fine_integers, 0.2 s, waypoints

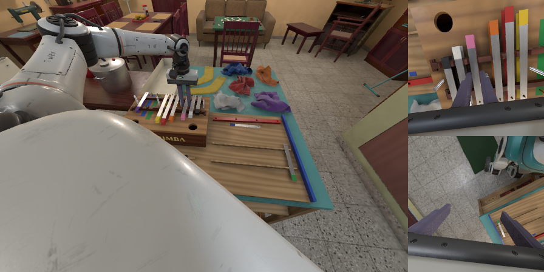R 303 -319 496, 0 0 -100, 0 100 0, 128. L 482 494 145, 0 0 -100, -60 80 0, 21. Base. Head 42 52. Camera 126 50 587, 46 41 -78, 67 -74 0
30342,-31930,49621,4,31411,-1,12800,48164,49389,14544,9845,-29829,-77,2078,0,0,0,7318,9012

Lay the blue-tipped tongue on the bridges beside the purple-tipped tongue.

30339,-31928,49622,4,31411,-1,12800,48196,49352,16244,9973,-29788,-77,2078,3,-1,-1,7295,9008
